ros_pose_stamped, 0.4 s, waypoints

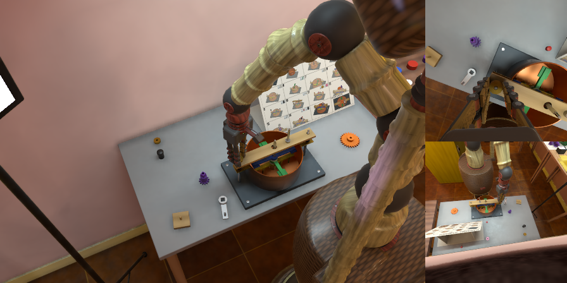R 462 103 981, 0 0 -100, 23 -97 0, 27. Camera -149 565 2067, 52 -31 -79, -59 -81 -7
pose: {position: {x: 0.4620, y: 0.1032, z: 0.9812}, orientation: {x: -0.993, y: -0.114, z: 0.000, w: 0.001}}
gripper: {position: 0.0266}

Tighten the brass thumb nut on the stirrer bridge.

pose: {position: {x: 0.4620, y: 0.1034, z: 0.9807}, orientation: {x: -0.946, y: 0.325, z: 0.001, w: 0.000}}
gripper: {position: 0.0212}
